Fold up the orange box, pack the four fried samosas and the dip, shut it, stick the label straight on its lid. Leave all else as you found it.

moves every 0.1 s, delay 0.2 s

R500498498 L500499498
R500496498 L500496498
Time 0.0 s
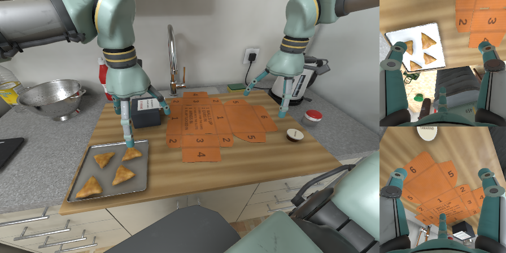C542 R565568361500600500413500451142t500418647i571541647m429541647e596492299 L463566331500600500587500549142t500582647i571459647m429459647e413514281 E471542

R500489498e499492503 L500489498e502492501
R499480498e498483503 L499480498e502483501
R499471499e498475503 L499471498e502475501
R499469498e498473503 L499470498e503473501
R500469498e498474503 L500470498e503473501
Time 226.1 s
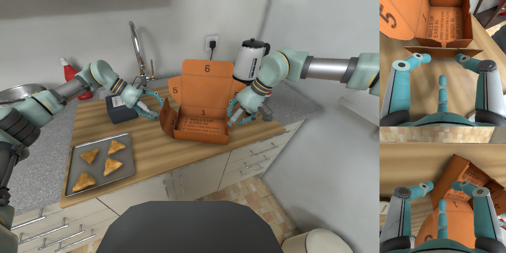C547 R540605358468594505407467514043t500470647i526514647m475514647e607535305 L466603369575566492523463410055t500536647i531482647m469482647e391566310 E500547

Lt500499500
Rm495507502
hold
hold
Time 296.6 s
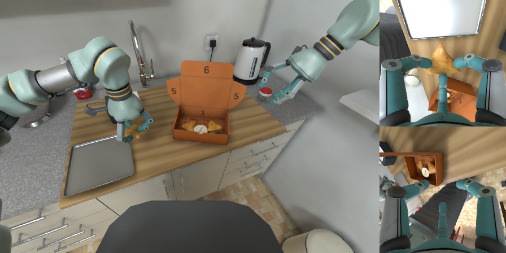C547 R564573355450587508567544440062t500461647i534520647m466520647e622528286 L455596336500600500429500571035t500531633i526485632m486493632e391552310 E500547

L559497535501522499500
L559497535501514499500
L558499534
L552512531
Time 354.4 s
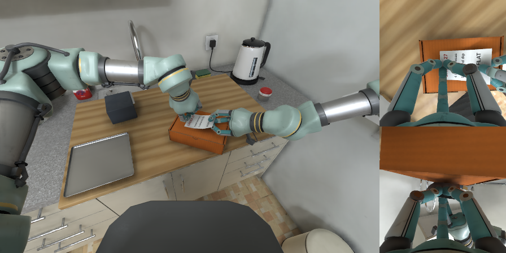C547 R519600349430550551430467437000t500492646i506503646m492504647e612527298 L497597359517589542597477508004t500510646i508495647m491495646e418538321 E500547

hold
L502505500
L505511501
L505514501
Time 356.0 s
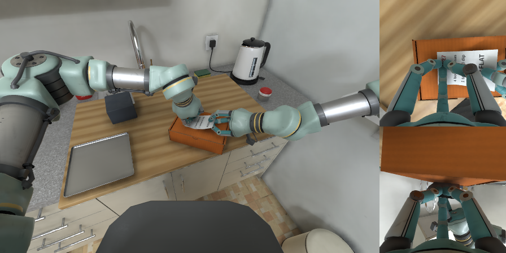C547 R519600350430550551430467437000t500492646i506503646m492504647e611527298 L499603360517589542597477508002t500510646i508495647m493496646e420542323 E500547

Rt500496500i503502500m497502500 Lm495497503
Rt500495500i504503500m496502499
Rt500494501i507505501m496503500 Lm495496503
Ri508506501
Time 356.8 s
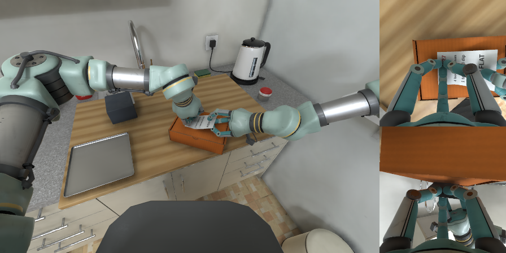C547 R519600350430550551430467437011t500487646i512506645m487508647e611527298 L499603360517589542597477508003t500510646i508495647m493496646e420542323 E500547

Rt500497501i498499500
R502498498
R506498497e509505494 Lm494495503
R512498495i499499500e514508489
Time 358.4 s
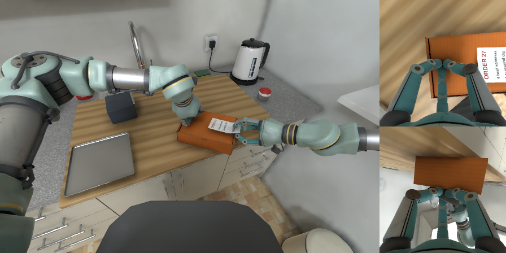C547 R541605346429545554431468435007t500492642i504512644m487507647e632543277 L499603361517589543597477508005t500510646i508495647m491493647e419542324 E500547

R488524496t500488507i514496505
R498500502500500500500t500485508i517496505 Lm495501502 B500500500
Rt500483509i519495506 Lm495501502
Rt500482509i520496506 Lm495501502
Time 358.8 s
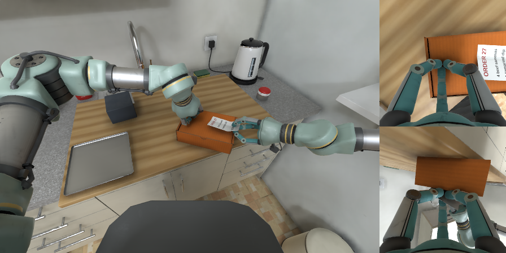C547 R541604347429544555431468435007t500494641i503512643m487508647e631545278 L498602361517589543597478508005t500510646i508495647m491492647e419542325 E500547

Rt500483507i520497506 Lm495500502
Rt500482507i522497506
Ri523497506
Rt500485505i524497506
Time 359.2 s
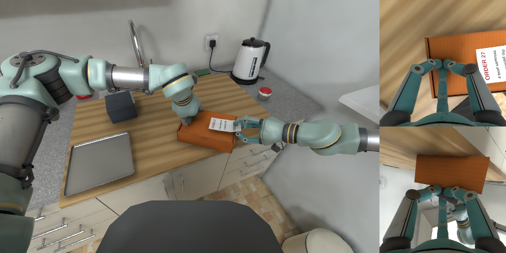C547 R542603346429543555431469435010t500486647i507508644m487508647e633545275 L499602361517589542597477508004t500510646i508495647m491495647e420542323 E500547

Rt500486504i525498506
Rt500487503i525498505
Ri526499506
Ri527499506 Lm496500502
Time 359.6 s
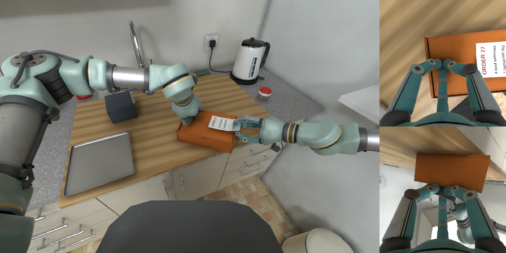C547 R541602346428543555431469435013t500482648i509506645m487508647e633545275 L499602361517589542597477508004t500510646i508495647m491495647e420542324 E500547

Rt500491502i528500506
Rt500492502i529500506
Rt500493502i529501506
Rt500496501i530501506
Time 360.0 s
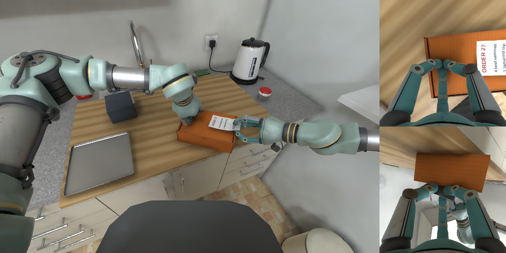C547 R541602346428542555431469435015t500480648i509506645m487508647e633545275 L499602361517589542597477508004t500510646i508495647m491495647e420542324 E500547

Rt500503499i532499506
Rt500507498i521498506m503499500
R498504499t500512498i506497504m505497500
R497501500t500510498i502497503
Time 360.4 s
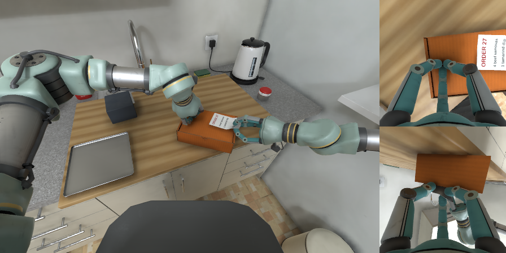C547 R542603346428543555431469435018t500476649i508508645m487508647e633545275 L499602361517589542597477508004t500510646i508495647m491495647e420541323 E500547

R496498501t500509498i501496502m505497499
R495496502t500508499i500495502m505497500
R495496501i503497501m501499500
Rt500508499
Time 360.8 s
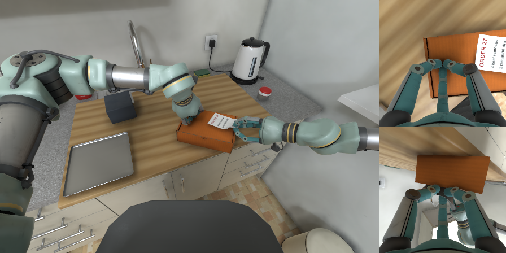C547 R541603346429544555431468435008t500485648i506508646m491505647e632544275 L499602361517589542597478508004t500510646i508495647m491495647e420541323 E500547

Rt500510498
Rt500505498i498496499m504497498
Rt500504497i495495497m508495496
hold
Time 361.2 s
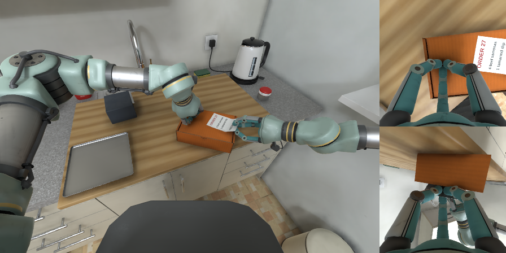C547 R541602346429544555431469435004t500491648i508506647m491506648e632543276 L498602360517589542597477508003t500510646i508495647m491496647e420541323 E500547

Rt500505497i495497497
hold
R498494499i496498499
R497489499 Lm496498502
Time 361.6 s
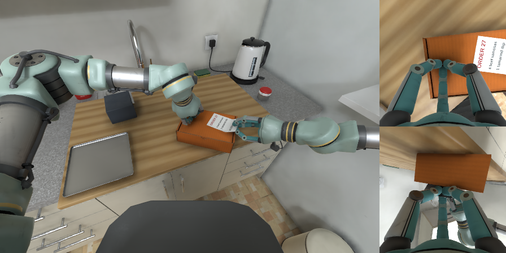C547 R541602346429544555431468435001t500490647i506503646m492504647e632543276 L499602360517589542597477508003t500510646i508495647m491496647e420541323 E500547

R493480500
R489472501 L499499498
R483466503499498500500 L498491498
R479465505499495501500 L497480498m495498502
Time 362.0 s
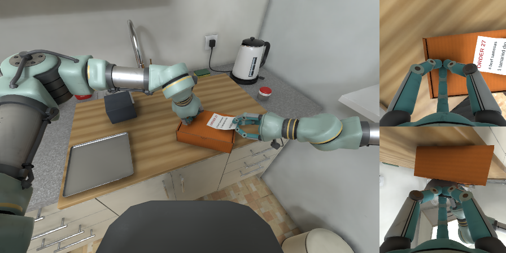C547 R539598347429544555431468435001t500490647i506503647m492504647e631540276 L498602360517589542597478508003t500510646i508495647m492495647e419541323 E500547

R473470507499490503500 L490471499m498499500
R469479509498487505500 L483470498m502501499
R469489509498487505500 L478476498m503501498
R472496508498488504500 L478482498m503501499
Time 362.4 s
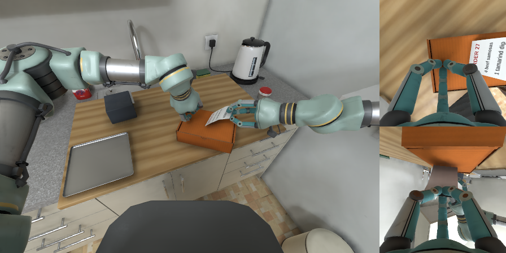C547 R532587349424543549437466430001t500491647i506503647m492504647e627531280 L497596360517589542597477508006t500510646i508495647m488494648e419538322 E500547

R480499505 L483490498
R490499502500496501500
hold
R500498498
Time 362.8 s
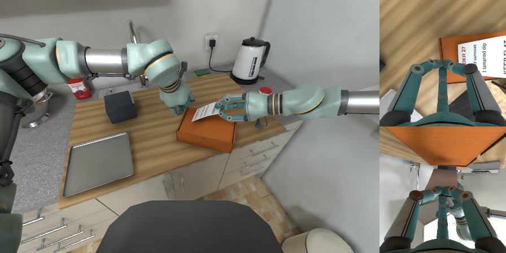C547 R522585351416540537448462424001t500491647i506503647m492504647e623535288 L490590360517589542597477508004t500510646i508495647m491495647e412534319 E500547

hold
hold
R498503498
R496508498500498500500 L499499499499501500500
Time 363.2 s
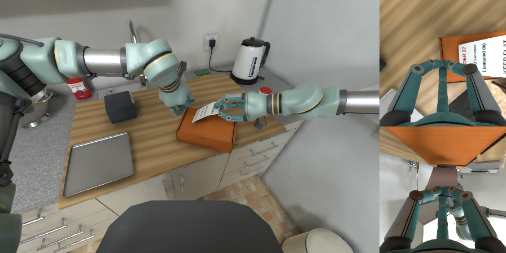C547 R522585351416540537448462423001t500491647i506503647m492504647e622535288 L490590360517589542597477508004t500510646i508495647m491495647e411533319 E500547

R496511497 L506501499493508495500
R498512498 L516502499485518490500
R500512498500500499500 L522507499479526485500
R503512498500500497500 L524510499477529483500
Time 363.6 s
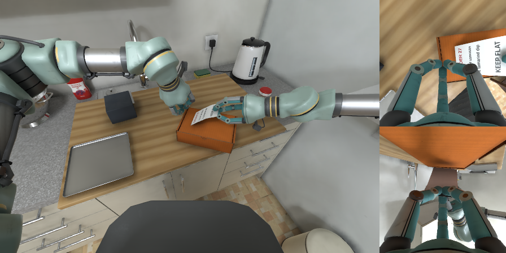C547 R522588351415540535450462422001t500491647i506503647m492504647e622537289 L491591359522591537597475504004t500510646i508495647m491495647e411534319 E500547

R504511498500500495500 L521514498478528482500
R505510497500500494500 L518515498480526483500
R504510497500500494500 L511511497486518488500
R504511497500500494500 L505505497493510493500
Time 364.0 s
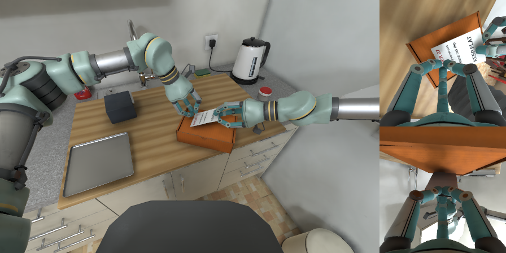C547 R523593351417543535448464422001t500491647i506503647m492504647e622539289 L501595358546589499587454482004t500510646i508495647m491495647e413546321 E500547

R503511497500500495500 L501500497
R503510497500500496500
R501507497
hold
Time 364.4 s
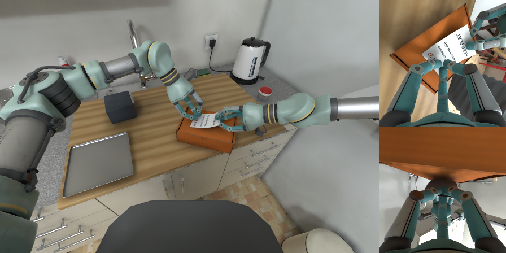C547 R525598350420549535446467423001t500491647i506503647m492504647e621536290 L503597357553584484580445476004t500510646i508495647m491495647e417552322 E500547

hold
hold
hold
L501506498
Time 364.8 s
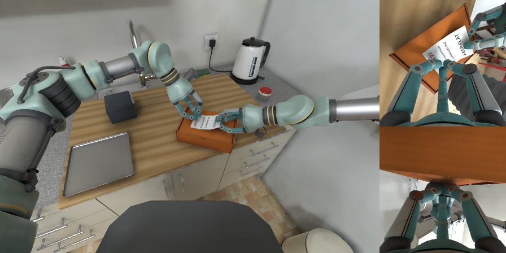C547 R525600350421550535446468423001t500491647i506503647m492504647e621536291 L503597357553584484580445476004t500510646i508495647m491495647e417552322 E500547

L504512497
L505516497
L503514497
L501510498
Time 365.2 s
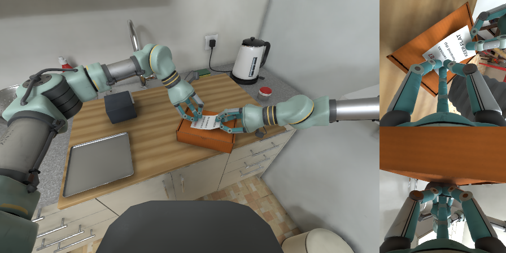C547 R525600350421550535446468423001t500491647i506503647m492504647e621536291 L504600357553584484580445476004t500510646i508495647m491495647e417553322 E500547

L500506498
L500505498500500501500
L500503498
L501498498i502497501m499497501
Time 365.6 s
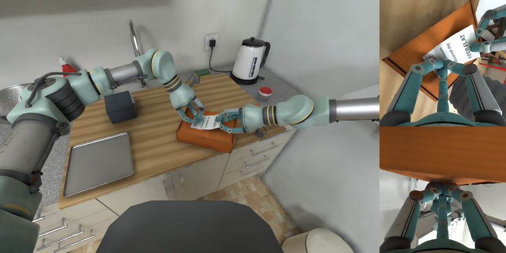C547 R525599350421550535446468423000t500491647i506503647m492504647e621536291 L505603357553584485580445476002t500510646i508497646m492497646e418555323 E500547

L502493498i502496501m499496501
L509491496i502496502
L515491494
L515496493i500500501m500501500
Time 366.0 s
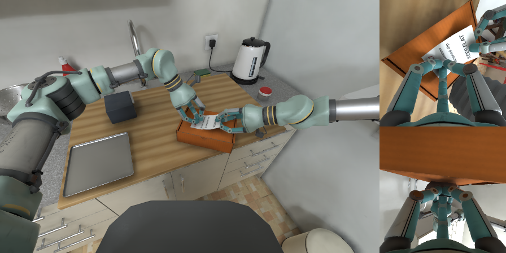C547 R525600350421550535446468423000t500491647i506503647m492504647e621536291 L505602357552584484581446476004t500510646i509495646m491495646e418555323 E500547

L511502494i499501499
L505507496
L501509498i499501499
L499507499
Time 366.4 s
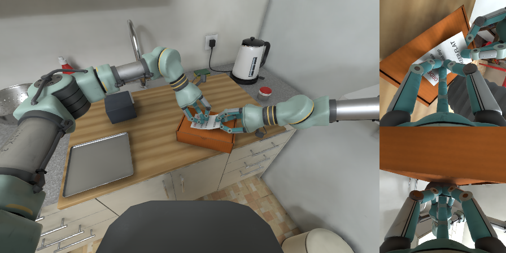C547 R525600350421550535446468423000t500491647i506503647m492504647e621536291 L510601355552584484581446476004t500510646i509494647m491495646e422554324 E500547

L499506499
Lm500497501
Li501497502
Li501496502m500496502
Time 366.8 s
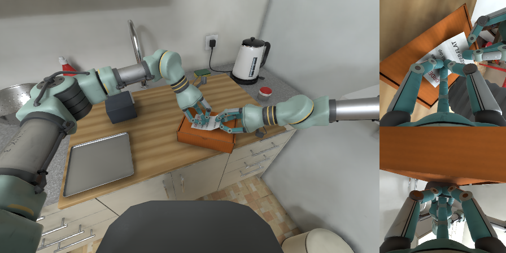C547 R525600350421550535446468423001t500491647i506502647m492504647e621536291 L511603356552584485580446476002t500510646i508498645m491498646e422555324 E500547

Lm500495502
Li501495503
Li502494503m500494502
Rt500501499i499501499m503499498 Lm500493502
R500498499t500493500i507506500m495503499 Li502493503
Rt500488500i512508500m489506499 L500505498m500493502
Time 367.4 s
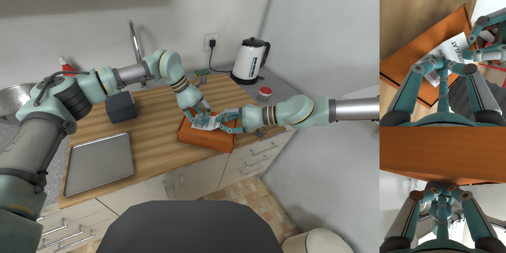C547 R525600350421550535446468423001t500491647i506502647m492504647e621536291 L511603356552584485580446476002t500510647i508497646m491498646e422555324 E500547

Rt500487500i513509500m489507499 Li503493503m500492502
Rt500486501i515511502 Li503492503
Rt500485503i514512504 Lm500492502
R502497501t500489502i505504502m499501501 Li503491503
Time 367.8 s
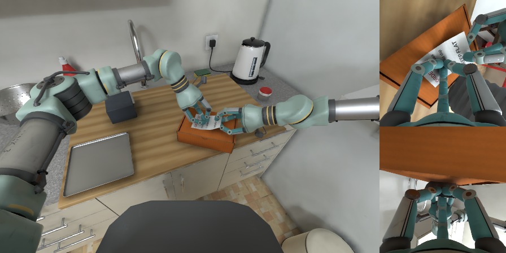C547 R525600350421550535446468422010t500488644i508502643m485509646e621536291 L511602356552584485580445476002t500510647i508497646m492497646e422555324 E500547

Rt500490502i500500501 Lm498493503
Ri498498500
Rt500492502 Li502491503m496494503
R501497502t500500501i494496497m506496497
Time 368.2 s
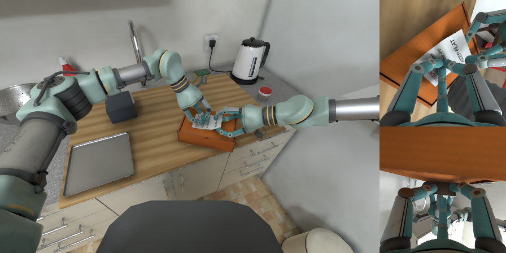C547 R525599350420550534446467422030t500478645i521512647m481512647e621536292 L511602356553584485580445476002t500510646i509497646m494494646e422555324 E500547

Rt500508498i487493494m513492494 Li501490503m495494503
Rt500514495i482490490m518489490 Lm494494503
Rt500512495i487493493m512493493
Rt500504499i498498500m501499501 Lm494494503
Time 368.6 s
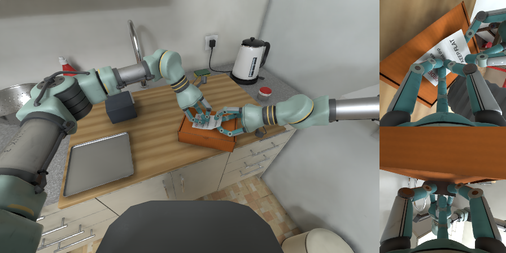C547 R525599350420550535446467422021t500479646i515508645m486508645e621536291 L511602356553584485580445476002t500510646i509496647m494495646e422555324 E500547

Rt500501500i502499501m495503504 Li502489502
Rt500499501i504500502m494503504 Li502489503m494494504
Rt500500501i503500502 Li502488503
Lm493495504
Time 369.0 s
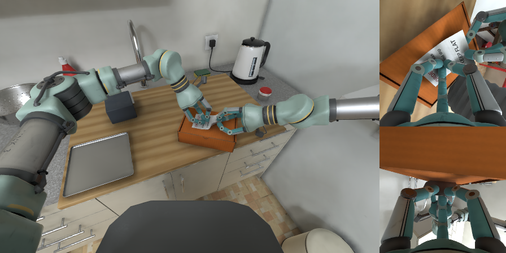C547 R525599350420550535446468423009t500482645i509507643m493504642e621536291 L511602356552584485580445476002t500510646i508496646m493494646e422555324 E500547

Ri502501502m498501501 Li503489503
Lm492495504
R500499500m499501501
R500499501i502501501
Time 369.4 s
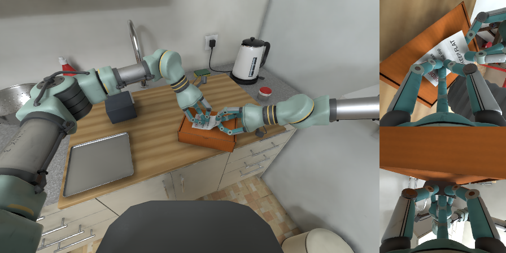C547 R525599350420550535446468423013t500482646i511506644m489506644e621536291 L511602356552584485580445476002t500510646i508495646m493495646e422555324 E500547

Rm499501501 Lm491495504
Rt500499500i502501501 Li504489503
hold
Li504489504m491495504
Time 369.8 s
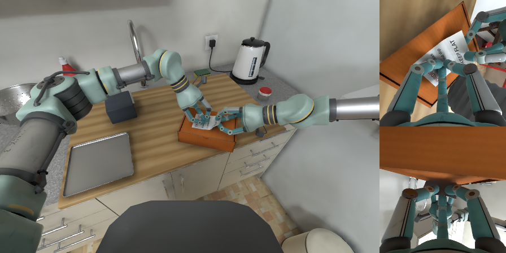C547 R525599350420550535446467423014t500483646i512507645m488507645e621536291 L511602356552584485580445476002t500510646i508495646m493495646e422555324 E500547

Li505489504m490495504
Ri503501501m499501500
R500498498t500496501i505502501m496502501 Lm491495504
R501498497t500493501i508504501m493504501
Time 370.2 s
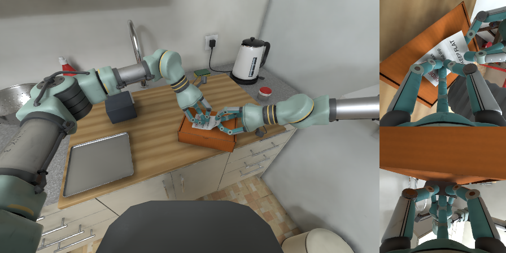C547 R525599350420550535446467423015t500483646i512508645m487507646e621536291 L511602356552584485580445476003t500510646i508495646m492495646e422555324 E500547

R502499497t500492501i508505502m492504501
Rt500492501i509507502 Li506489504
R501499499i504503501 Lm492495504
Rt500499500
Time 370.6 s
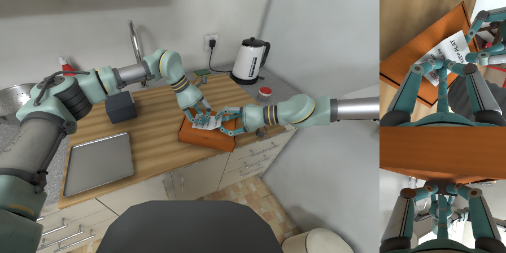C547 R526599350420550535446468423026t500479646i518510646m482511647e621536291 L511602356552584485580445476003t500510646i508495646m491495646e422555324 E500547

hold
Rt500501500 Li507489505
hold
Lm492495505
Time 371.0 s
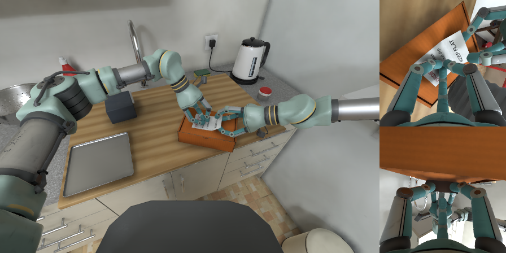C547 R526599350421550535446468423034t500474647i522513647m478512647e621536290 L511602356552584485580445476003t500510646i508495646m491495646e422555324 E500547

hold
R502498498 Lm493494504
R506497498 L499505498i507490505
R511496498
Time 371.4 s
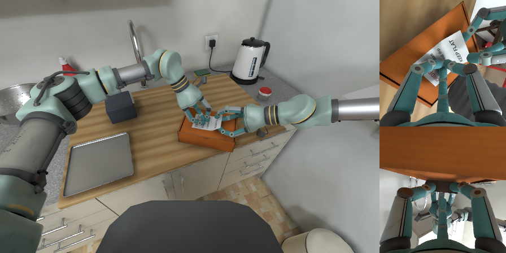C547 R526599350421550535446468423034t500475647i522513647m478512647e621536290 L511602356552584485580445476004t500510646i508495647m491495647e422555324 E500547

R513496498 L499504498i508490504
R515496498 L499503498i508490504m494494503
R514495497
R509496498
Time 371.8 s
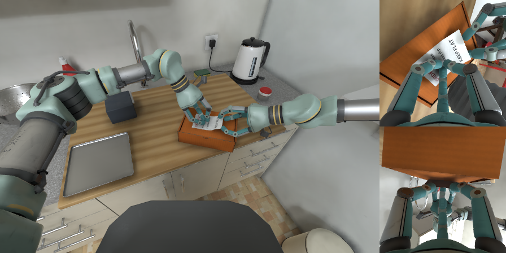C547 R530598349421550535446468423034t500475647i522513647m478512647e623536288 L511602356552584485580445476004t500510646i508495647m490495647e422555324 E500547

R503497498 Li508491504
Li508492504
Lm495496502
Li508493504
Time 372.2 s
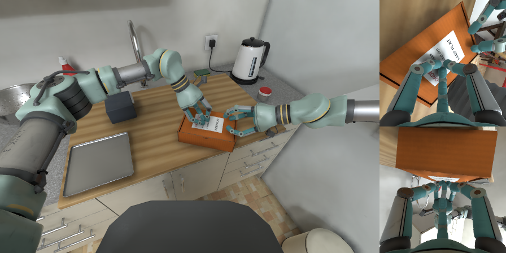C547 R533597349421550535446468423034t500475647i522513647m478512647e625535285 L511602356552584485580446476005t500510646i508493647m490494648e422555324 E500547

R501499499499499499500 L498502499t500504500i512491503m492494501
R512497498497497499500 L498497499t500512500i520486502m484490501
R525496497494495500500e508503489 L498490499i522485501m483489500
R536495495491494500500e512509484 L496488500503498501500i520487501m486491500
R539498494490494500500e512514485 L494488500505496502500i514491500m497498499
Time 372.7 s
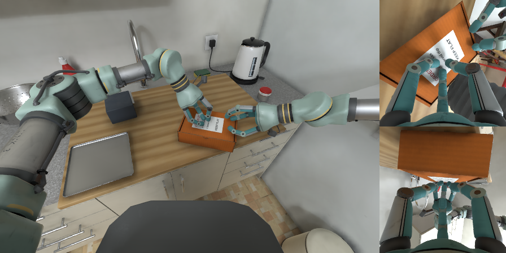C547 R536597348420551532447466422034t500475647i522513647m478512647e626535284 L511601355552584484580446476021t500517646i516490647m482489648e422555324 E500547

R530509494493495499500e508519492 L491494500i499502499m505504499
R516519495e504523499 L491499500502498501500i491508499m507505499
R500524498 L492506501i488509499
R491520501 L496509500m503502500
